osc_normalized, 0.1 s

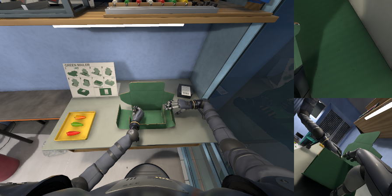R 506 -177 102, -1 70 -72, -1 72 70, 96, tips 15 -12 123, 21 105 124, 4 106 125, -13 107 122, -28 104 102. L 536 93 67, 82 51 -27, -54 84 -2, 0, tips 14 -41 123, 20 -53 125, 4 -53 126, -12 -47 122, -27 -49 109. Base. Head 0 50. Camera 125 1 704, 64 0 -77, 0 -100 0

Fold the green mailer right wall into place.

[0.000, 0.000, 0.000, 0.000, 0.000, 0.000, -1.00, 0.000, 0.000, 0.000, 0.000, 0.000, 0.000, 0.000, 0.000, 0.000, 0.000, 0.000, 0.000, 0.000, 0.000, 0.000, 0.000, 0.000, 0.000, 0.000, 0.000, 0.000, 1.00, 0.000, 0.000, 0.000, 0.000, 0.000, 0.000, 0.000, 0.000, 0.000, 0.000, 0.000, 0.000, 0.000, 0.000, 0.000, 0.000, 0.000, 0.000, 0.000, 0.000]
